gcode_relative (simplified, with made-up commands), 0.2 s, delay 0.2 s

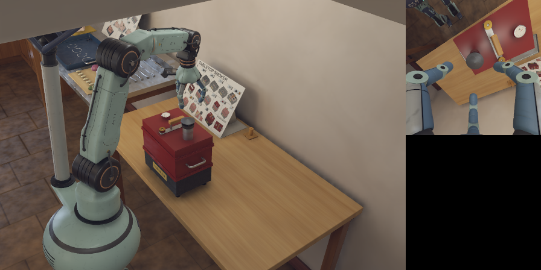R 443 140 466, -1 -2 -100, 87 50 -2, 85, tips 0 -51 146, 43 25 146, -44 25 146. Base. Camera -354 -1032 1301, 49 65 -58, 81 -59 2

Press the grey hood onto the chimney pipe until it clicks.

M2
